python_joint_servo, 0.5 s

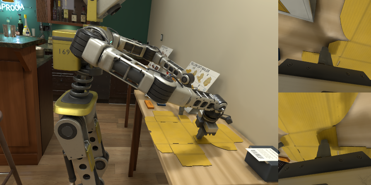R joints 67 20 -81 46 94 -70 13, 563 -127 21, -4 34 -94, 12 -93 -34, 0. L joints 76 18 -100 63 84 -72 54, 531 114 26, 0 1 -100, 13 -99 -1, 0. Torso joints 466. Base. Camera 200 -931 480, 7 95 -32, 99 -4 11
right.servo_j([1.173, 0.346, -1.414, 0.803, 1.636, -1.228, 0.234])
right.gripper.move(0.000)
left.servo_j([1.333, 0.315, -1.749, 1.091, 1.475, -1.251, 0.945])
left.gripper.move(0.000)
torso.move(0.466)
base.move(0.000, 0.000, 0.000)

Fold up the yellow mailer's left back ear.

right.servo_j([1.167, 0.336, -1.415, 0.784, 1.637, -1.223, 0.223])
left.servo_j([1.387, 0.242, -1.705, 1.070, 1.500, -1.328, 0.978])
base.move(0.000, 0.000, -0.001)
